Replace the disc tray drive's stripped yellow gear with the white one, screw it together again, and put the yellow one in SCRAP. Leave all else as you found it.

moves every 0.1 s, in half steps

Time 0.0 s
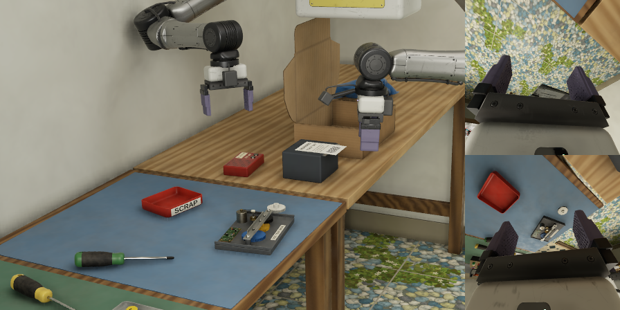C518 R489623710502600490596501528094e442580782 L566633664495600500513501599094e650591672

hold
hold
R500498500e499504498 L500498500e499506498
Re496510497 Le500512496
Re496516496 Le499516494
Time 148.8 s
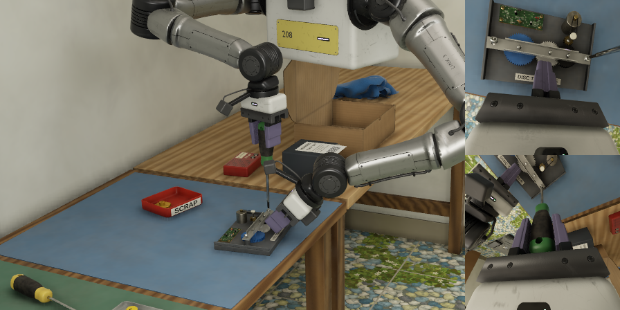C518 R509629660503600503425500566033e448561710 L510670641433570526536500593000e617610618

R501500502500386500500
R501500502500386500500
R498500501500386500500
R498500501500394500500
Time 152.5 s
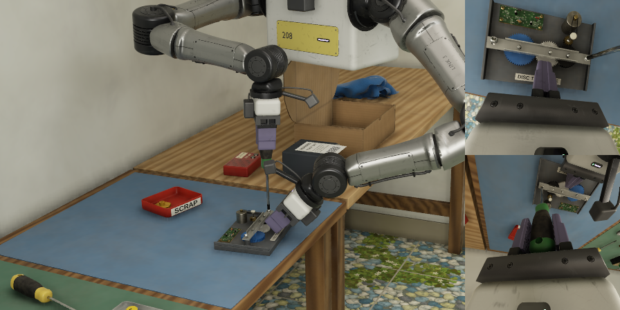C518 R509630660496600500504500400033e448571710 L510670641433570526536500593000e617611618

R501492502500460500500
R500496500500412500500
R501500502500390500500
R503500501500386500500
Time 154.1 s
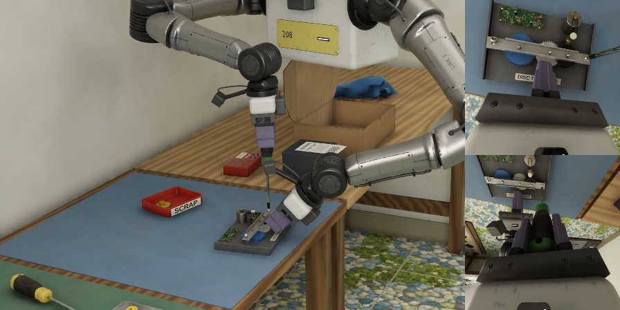C518 R510629660504600500499500600033e447564711 L510670641433570526536500593000e617610618

R501500502500386500500
R499500503500386500500
R499500503500386500500e504490496
R499500503500386500500
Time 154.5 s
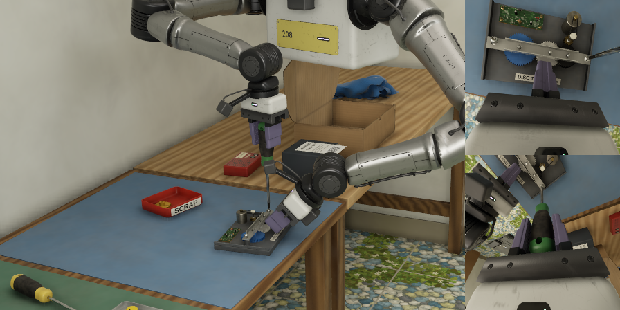C518 R510629660503600503425500566033e448563710 L510670641433570526536500593000e617610618

R498500501500386500500
R499502503500384500500
R501500502500386500500
R501500502500394500500
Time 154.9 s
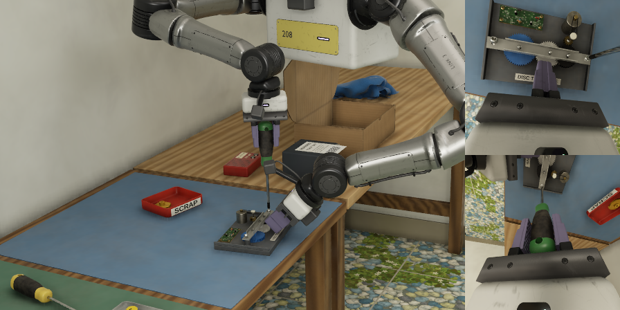C518 R509629660500600504401500490033e449562709 L510670641433570526536500593000e617610618

R500500500500432500500
R501500502500474500500
R501500502
hold
hold
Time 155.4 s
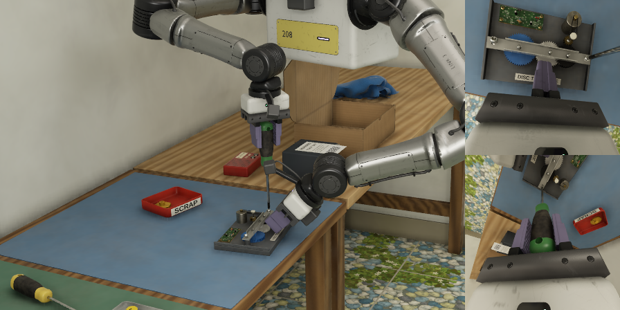C518 R509629660499600504405500469033e449561709 L510670641433570526536500593000e617610618

R501508502
R499514503500508500500
R501512502500546500500
R501510502500588500500
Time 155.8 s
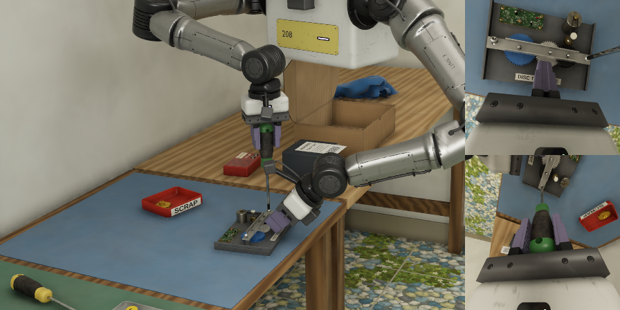C518 R509630660500600504400500491033e449562709 L510670641433570526536500593000e617610618

R501508502500610500500e496508504
R501508502500614500500e494502505
R501508502500616500500e496508504
R502508504500616500500e496512504
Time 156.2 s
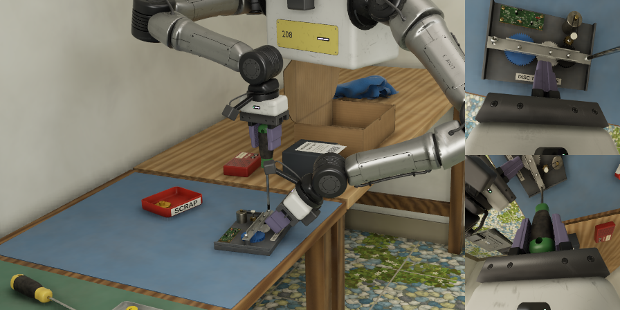C518 R509630660503600504425500567033e448563709 L510670641433570526536500593000e617610618

R502508504498616501500e496508504
R503508501500616500500
R501508502500616500500
R501508502500616500500
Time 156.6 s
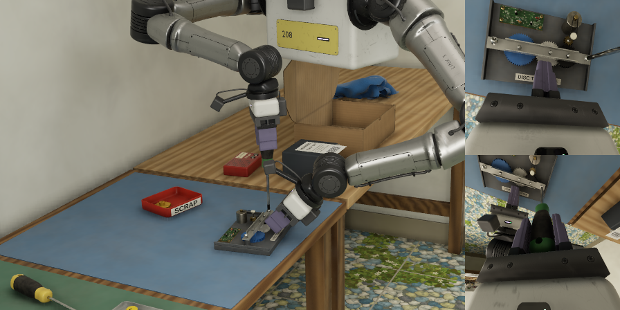C518 R510630660504600500499500600033e447564710 L510670641433570526536500593000e617610618

R501508502500616500500
R501508502500616500500
R501508502500616500500
R501508502500614500500
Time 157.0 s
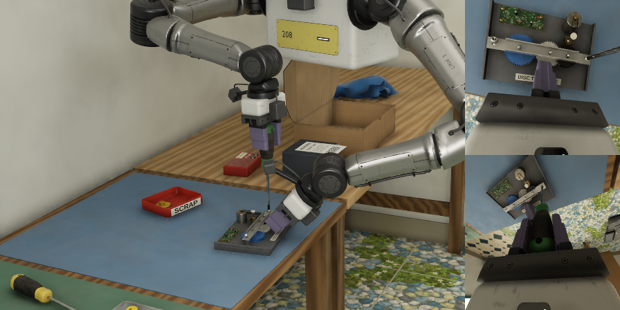C518 R510630659503600497573500568033e447566711 L510670641433570526536500593000e617610618

R501508502500614500500
R501508502500616500500
R499508503500616500500e502510499
R499508503500616500500
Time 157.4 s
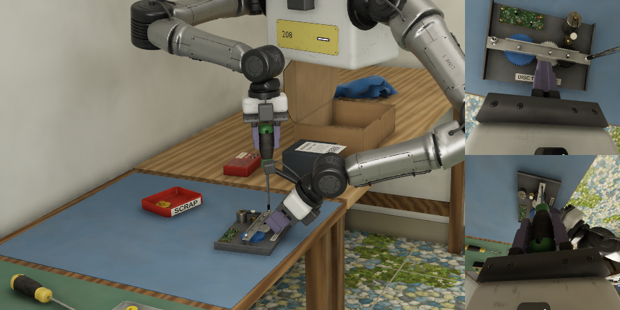C518 R509630659500600496600500492033e447568711 L510670641433570526536500593000e617611618

R499508503500616500500
R501508502500616500500
R499508503498616501500
R500506504498614501500
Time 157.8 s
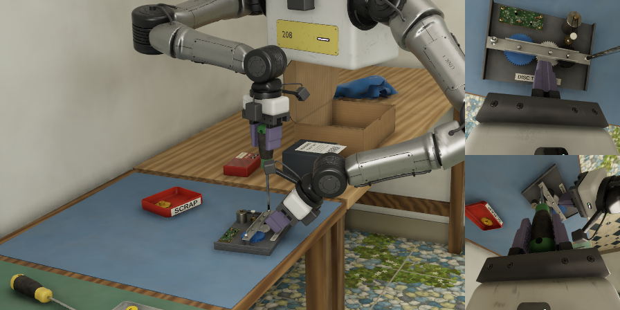C518 R509630659497600498561500421033e448571711 L510670641433570526536500593000e617611618

R499508503500616500500
R499506503500608500500
R501500502500570500500
R501492502500520500500
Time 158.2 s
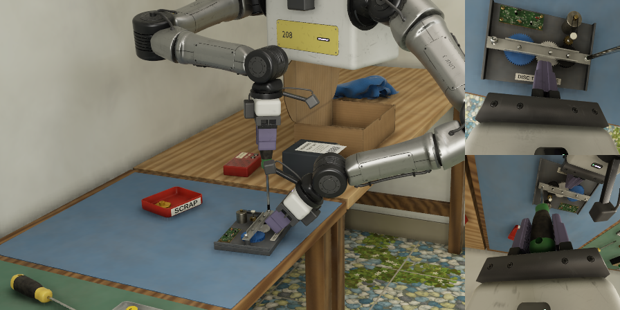C518 R509630660496600500505500400033e448574711 L510670641433570526536500593000e617611618

R501492502500460500500
R500494500499414498500e496476500
R500500500499390498500
R501500502500386500500
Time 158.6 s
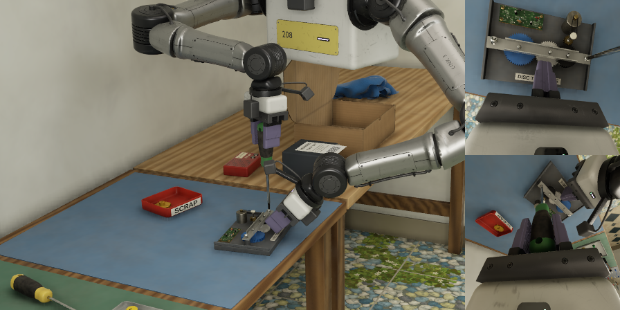C518 R509629659497600497562500421033e447571711 L510670641433570526536500593000e617610618

R501500502500386500500
R503500501500388500500
R503500501500386500500
R503500501500386500500
